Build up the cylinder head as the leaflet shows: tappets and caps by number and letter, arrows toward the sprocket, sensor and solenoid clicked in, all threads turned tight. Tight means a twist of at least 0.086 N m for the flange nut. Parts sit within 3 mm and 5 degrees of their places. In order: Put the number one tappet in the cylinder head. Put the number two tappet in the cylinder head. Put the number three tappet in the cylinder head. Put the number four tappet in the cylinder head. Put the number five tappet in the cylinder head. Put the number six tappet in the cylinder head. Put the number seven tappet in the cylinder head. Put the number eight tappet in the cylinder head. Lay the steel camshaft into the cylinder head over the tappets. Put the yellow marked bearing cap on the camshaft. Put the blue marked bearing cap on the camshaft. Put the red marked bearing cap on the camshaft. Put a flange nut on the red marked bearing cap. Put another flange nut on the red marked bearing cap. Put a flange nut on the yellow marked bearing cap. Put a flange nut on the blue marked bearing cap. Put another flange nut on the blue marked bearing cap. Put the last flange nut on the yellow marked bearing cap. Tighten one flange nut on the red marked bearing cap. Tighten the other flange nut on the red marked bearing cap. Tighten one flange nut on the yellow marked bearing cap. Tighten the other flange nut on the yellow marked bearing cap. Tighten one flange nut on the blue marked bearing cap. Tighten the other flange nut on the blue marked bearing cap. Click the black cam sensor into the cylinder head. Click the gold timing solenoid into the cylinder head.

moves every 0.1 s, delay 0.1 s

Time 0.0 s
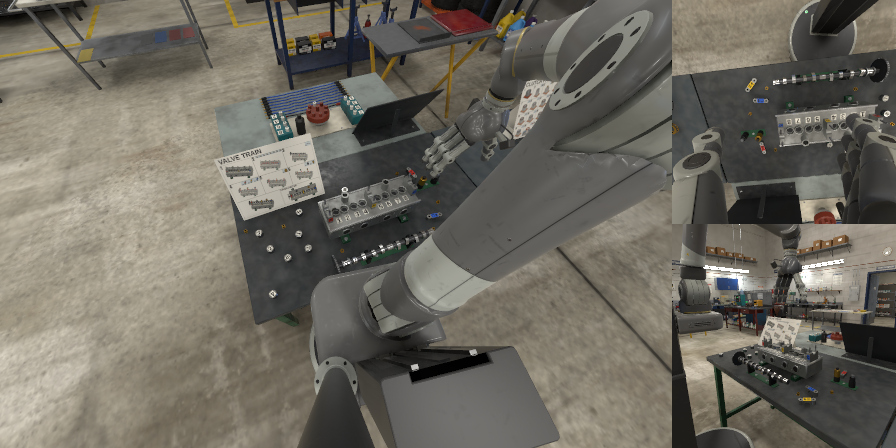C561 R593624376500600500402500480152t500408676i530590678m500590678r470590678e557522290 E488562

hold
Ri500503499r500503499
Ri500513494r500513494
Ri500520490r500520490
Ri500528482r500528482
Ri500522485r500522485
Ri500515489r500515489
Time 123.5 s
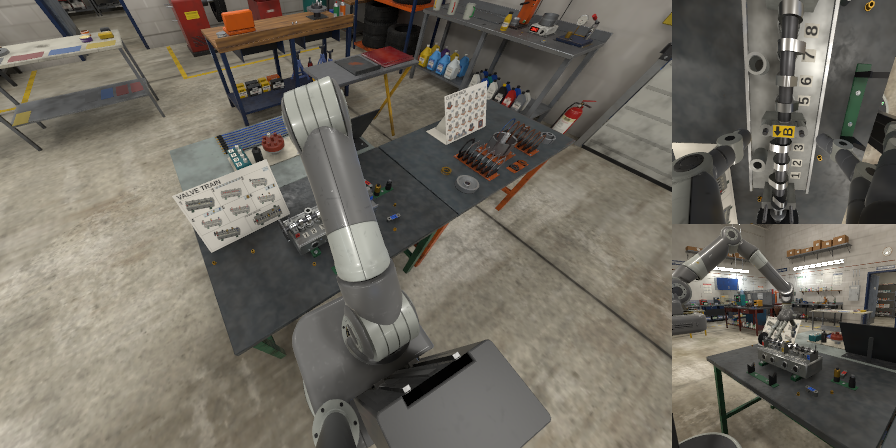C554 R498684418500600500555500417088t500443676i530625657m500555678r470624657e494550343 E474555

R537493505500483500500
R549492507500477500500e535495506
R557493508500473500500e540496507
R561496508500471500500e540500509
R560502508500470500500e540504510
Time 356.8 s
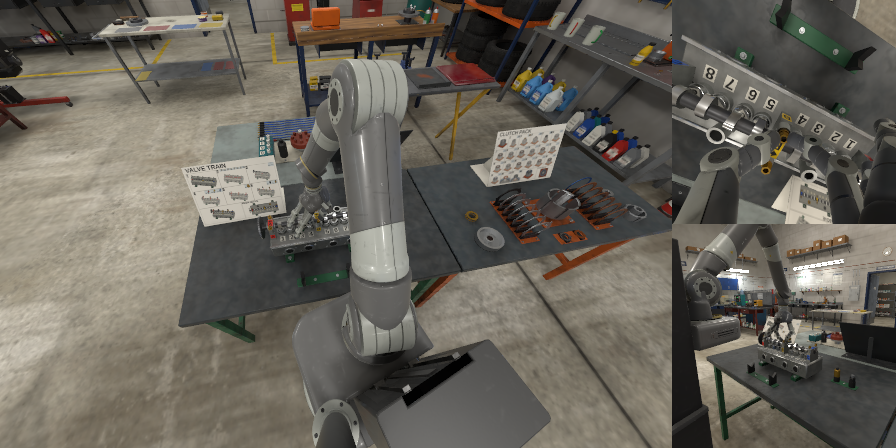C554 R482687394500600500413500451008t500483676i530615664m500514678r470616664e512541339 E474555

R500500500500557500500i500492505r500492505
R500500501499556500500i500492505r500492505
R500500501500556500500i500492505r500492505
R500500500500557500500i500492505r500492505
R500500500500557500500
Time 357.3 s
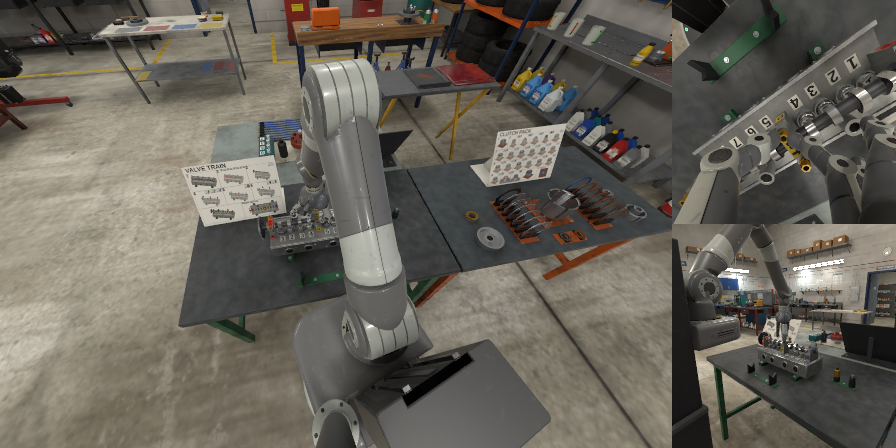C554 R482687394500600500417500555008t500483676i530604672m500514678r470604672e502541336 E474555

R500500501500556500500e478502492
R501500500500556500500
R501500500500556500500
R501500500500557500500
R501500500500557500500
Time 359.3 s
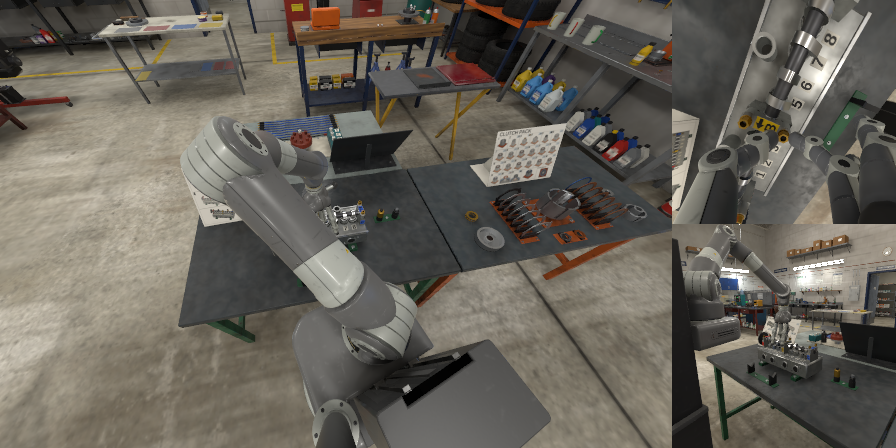C554 R482687394500600500555500417014t500480676i530598676m500517678r470598675e461554321 E474555

Ri500508496r500508496
R501499500500489500500i500507496r500507496
R501499500500467500500
R501499500500450500500i500507495r500507495
R500499501500444500500i500513491r500513491
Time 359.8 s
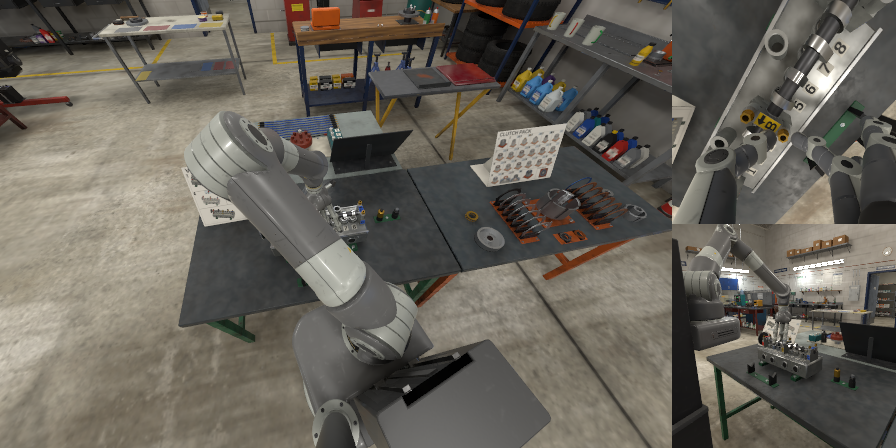C554 R482687394500600500573500432019t500478676i530605672m500520678r470605672e465552322 E474555

R500499501500444500500i500514490r500514490
R500499500500444500500i500512491r500512491
R500500500500444500500i500508493r500508494
R500500500500445500500
R500500501500445500500i500502498r500502498
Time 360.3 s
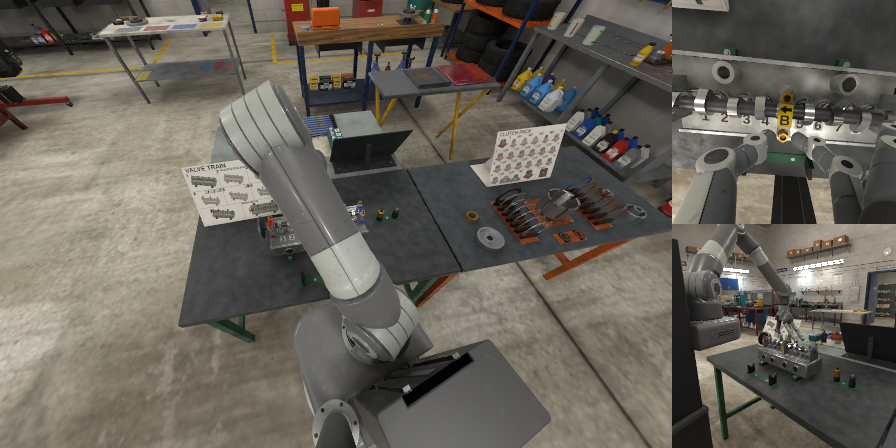C554 R482687394500600500594500534019t500478676i530622659m500520678r470622659e478545327 E474555

R500499500500444500500r500502498
R500499500499444500500i500503497
R500500500499445500500i500505496r500503497
R499500500500445500500
R499500500500445500500
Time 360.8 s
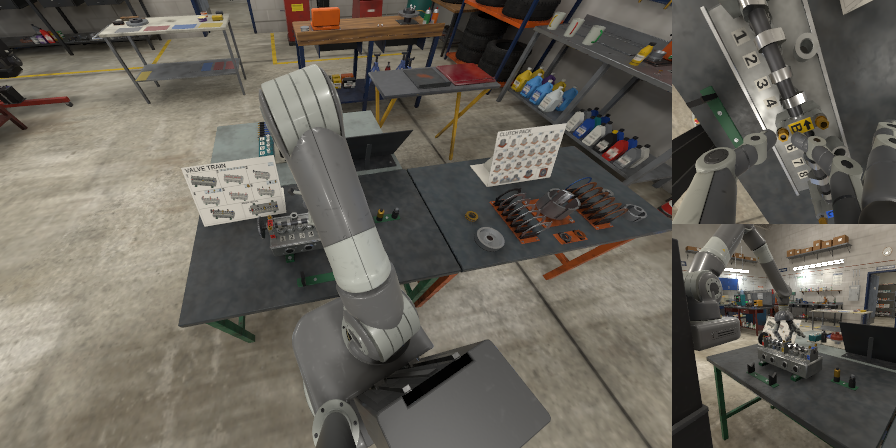C554 R482687394500600500514500599019t500478676i530621661m500520678r470622659e491542332 E474555

R500500500500445500500r500504496e517498506
R500500500500445500500i500502498
R500500499499444500500
R500500499499444500500
R500500500500445500500
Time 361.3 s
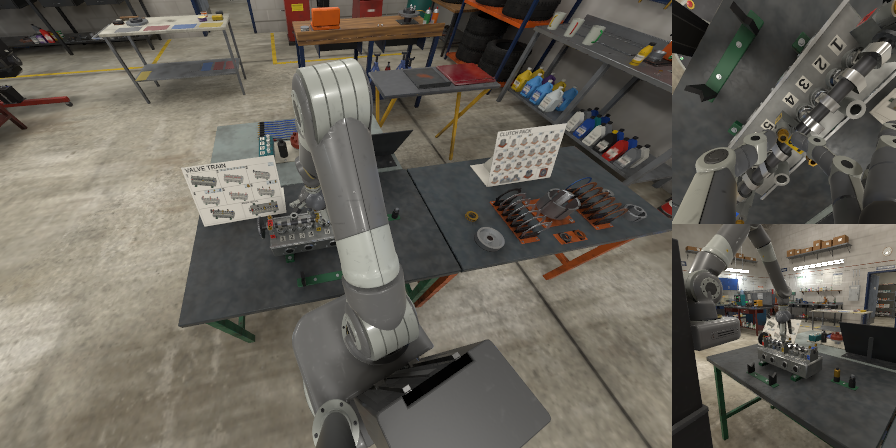C554 R482687394500600500419500558019t500478676i530623658m500520678r470622659e501540335 E474555

R500500500500445500500
R500500499500445500500t500506500i500502498m500494500r500503497
R500500500500444500500
R501501500500444500500t500506500m500494500
R501501500500445500500t500501499m500494499r500503497
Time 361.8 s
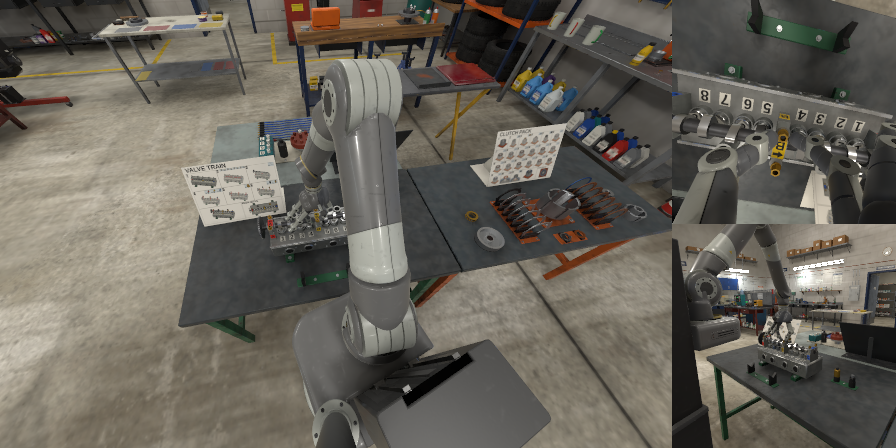C554 R482687394500600500411500455012t500481677i530622659m500516679r470622660e512541339 E474555

R500501499500455500500t500504498i500502498m500494497
R500501500500476500500t500506497i500499500m500490495r500500499
R499501500500503500500t500509496i500495504m500488494r500496503
R499500500500532500500t500509497i500493506r500493506
R499500500500549500500i500494505m500489496r500494505e481497493
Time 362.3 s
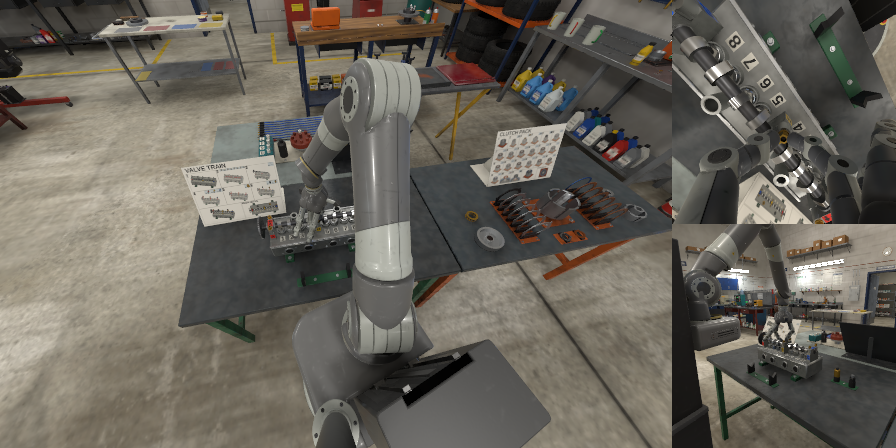C554 R482687394500600500451500413009t500482676i530617663m500514678r470617663e517542341 E474555

R499500500500554500500i500495503r500496503
R500500501500555500500i500495503r500496503
R500500501500555501500
R500500501500554500500
R500500501500554500500
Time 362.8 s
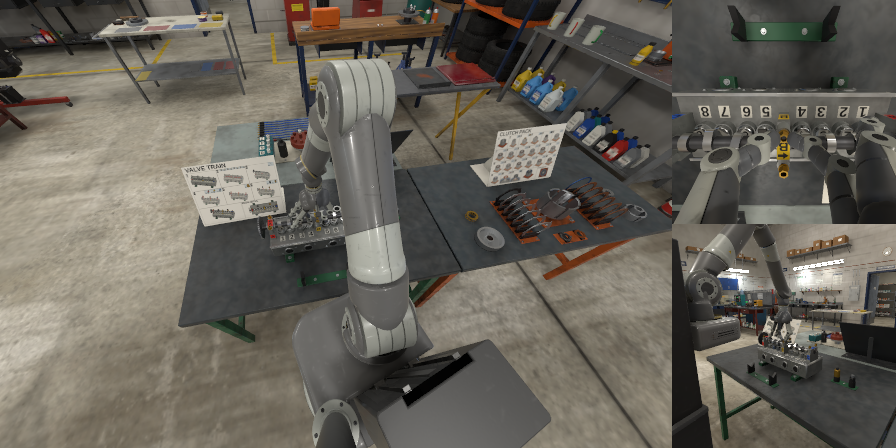C554 R482687394500600500400500496008t500483676i530604673m500514678r470610669e508541338 E474555

R500500501500554500500
R500500501500554500500
R500500501500554500500i500505497m500488495r500499501
R501500501500554500500
R501500500500555500500
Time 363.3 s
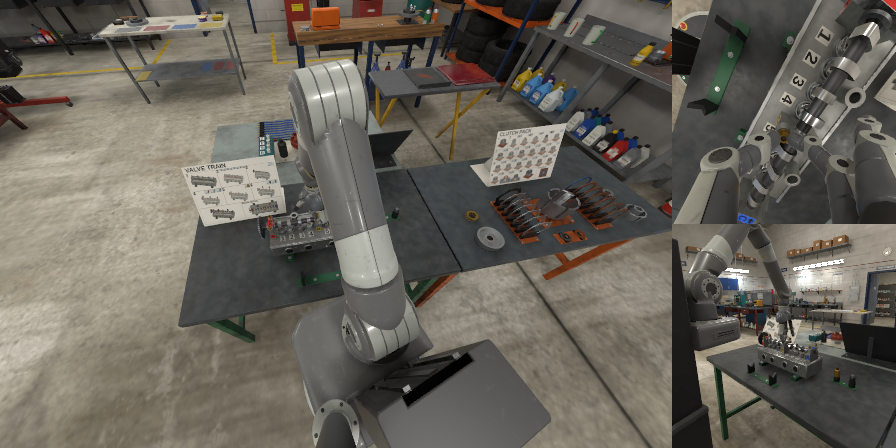C554 R482687394500600500447500585008t500483676i530603673m500514678r470609670e498541334 E474555

R501500500500555500500e477503492
R501500500500554500500
R501500500500554500500
R501500500500554500500
R501500499500554500500
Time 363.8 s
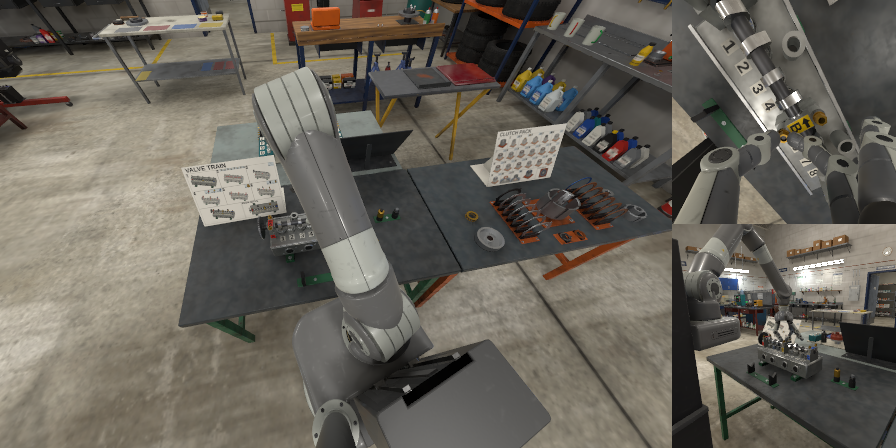C554 R482687394500600500549500587008t500483676i530607671m500514678r470608670e486543330 E474555

R501500499500554499500
R501500499500554499500
R501500499500554500500
R501500499500554500500
R500500499500544500500
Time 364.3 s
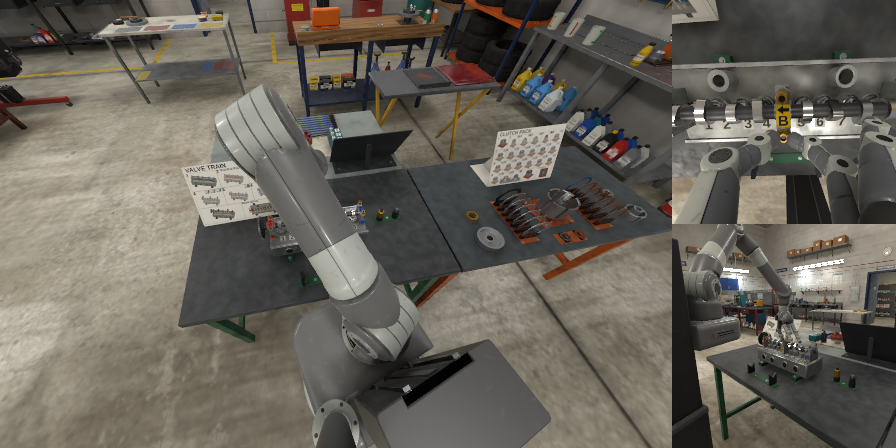C554 R482687394500600500600500501008t500483676i530607671m500514678r470608670e474547326 E474555

R500500499500523499500
R500500500500508499500t500504499m500494498
Rt500501500m500499500
Rt500499500m500501500
Rt500497500m500503500
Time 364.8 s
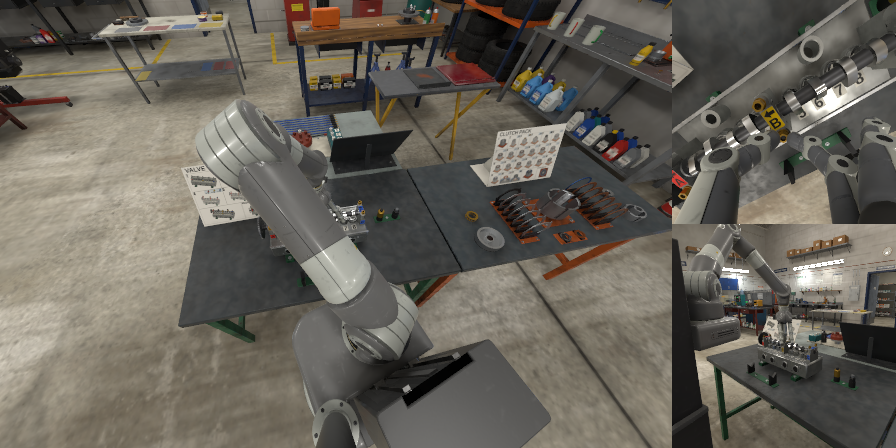C554 R482687394500600500591500458009t500482676i530607671m500514678r470608670e468550324 E474555

Rt500496500m500504500
hold
Ri500502499r500502499
Ri500508494m500502500r500509493
Ri500507495r500508494
Ri500509493
